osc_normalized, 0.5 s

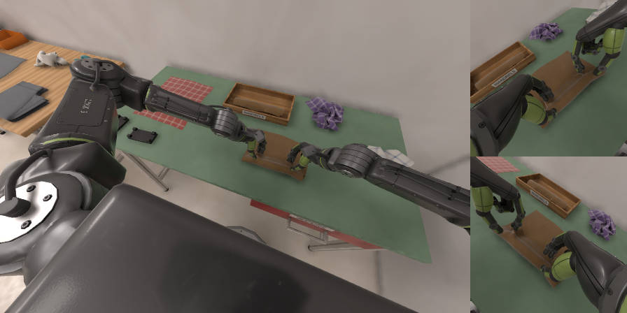R 429 -63 922, -15 27 -95, 95 31 -6, 22, tips 15 28 124, 23 66 125, 6 65 125, -10 40 66, -22 39 60. L 426 71 921, -15 -28 -95, -95 29 7, 22, tips 15 -29 124, 23 -65 125, 6 -66 125, -10 -40 66, -21 -39 59. Base. Head 22 58. Camera 87 26 1428, 49 20 -85, 38 -93 0

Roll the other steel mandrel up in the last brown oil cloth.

[-0.016, 0.040, -0.023, 0.013, 0.006, -0.107, 0.54, 0.000, 0.000, 0.000, 0.000, 0.000, 0.000, 0.000, 0.000, 0.000, 0.000, 0.000, 0.000, 0.000, 0.000, 0.000, -0.019, -0.046, -0.015, -0.010, -0.005, 0.111, 0.54, 0.000, 0.000, 0.000, 0.000, 0.000, 0.000, 0.000, 0.000, 0.000, 0.000, 0.000, 0.000, 0.000, 0.000, 0.000, 0.000, 0.000, 0.000, 0.000, 0.000]
